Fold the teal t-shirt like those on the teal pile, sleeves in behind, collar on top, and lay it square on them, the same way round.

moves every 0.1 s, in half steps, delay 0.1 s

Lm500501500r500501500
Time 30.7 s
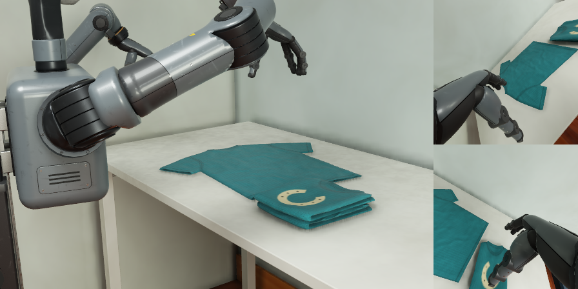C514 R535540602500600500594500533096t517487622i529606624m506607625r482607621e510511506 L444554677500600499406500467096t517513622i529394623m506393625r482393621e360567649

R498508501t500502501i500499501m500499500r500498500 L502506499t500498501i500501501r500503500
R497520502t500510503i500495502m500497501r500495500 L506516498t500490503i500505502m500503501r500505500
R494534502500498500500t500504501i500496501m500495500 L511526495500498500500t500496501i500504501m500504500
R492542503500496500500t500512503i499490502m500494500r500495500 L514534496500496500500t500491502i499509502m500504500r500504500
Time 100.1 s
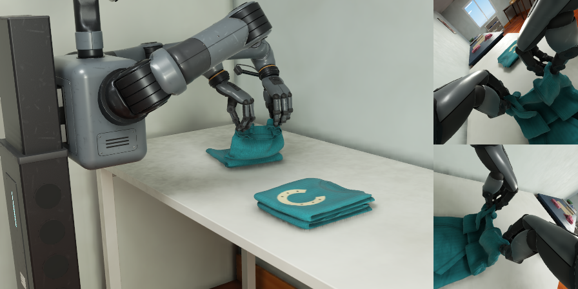C514 R514588670495600502593505464001t519543621i525560625m506560626r487552621e519510594 L542588683502600495459505591000t516456621i525439626m506443625r487450621e447539712

R481524548502496501500 L482526547493498497500e478512516
R484526541503496503500 L483524543493498497500
R485526539503496503500 L484524541493498497500
R486526537501496503500 L484528537495498498500
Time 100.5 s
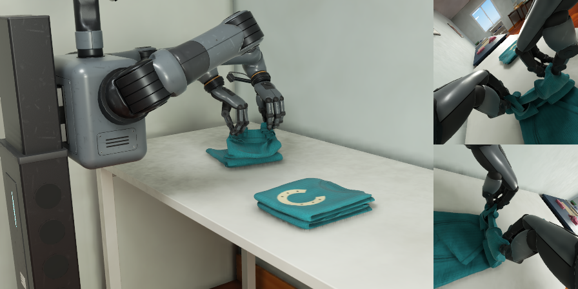C514 R510594680494600502594507466001t519543621i525560625m506560626r487552621e515516604 L538594693505599489457512590000t516456621i525439626m506443625r487450621e441543716

R487526534501498503500 L485528535495498498500
R490526528503498503500 L488526532495500498500
R491526525503498503500e487516520 L491528526495500498500
R493528521501498503500e486512518 L490528522496500498500
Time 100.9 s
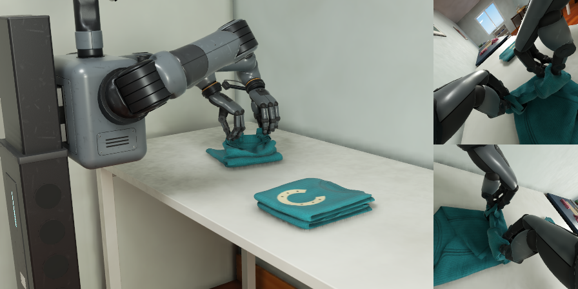C514 R507600688491600503594509468001t519543621i525560625m506560625r487552621e512521610 L535599700507599485457517589000t516456621i525439626m506443625r487450621e438547717

R493528521501498503500e488518517 L491528520496500498500
R492526518e494526513 L494524519
R494524515502498501500e499526508 L494526515498500499500
R497520512e499524506 L495522511498500499500
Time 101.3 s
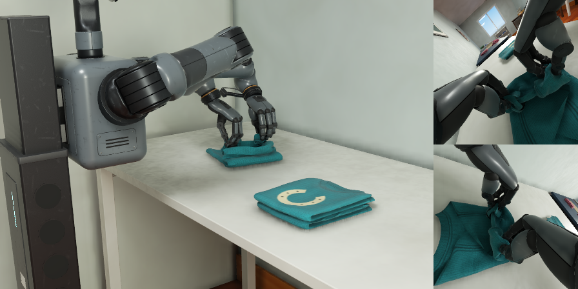C514 R506606692490599503594511469001t519543621i525560625m506560625r487552621e509525614 L534605704508598482457519588000t516456621i525439626m506443625r487450621e437551717

R497518507501498503500e497514507 L496518509
R498510504e498506504 L498510505
R499502502
L500500500
